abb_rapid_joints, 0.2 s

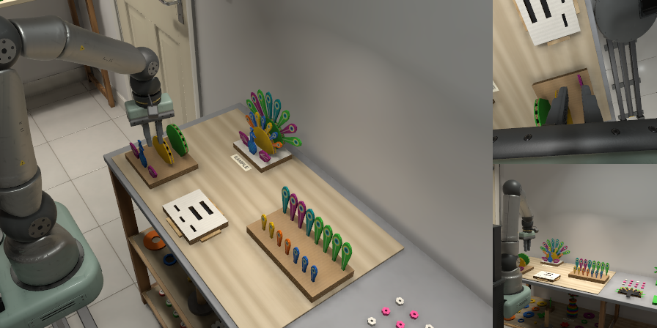R joints -10 2 6 123 -1 55 -61, 391 104 189, 0 0 -100, -98 21 0, 18. Torso joints 463. Camera 12 -855 971, 43 62 -65, 82 -58 0
MoveAbsJ [-10.5,2.2,6.3,123.4,-0.5,54.6,-60.6], vmax, fine, tool0;
g_MoveTo 17.9;
Set_torso [462.7];

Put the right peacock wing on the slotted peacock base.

MoveAbsJ [-12.9,4.7,8.8,123.1,-1.1,52.5,-63.7], vmax, fine, tool0;
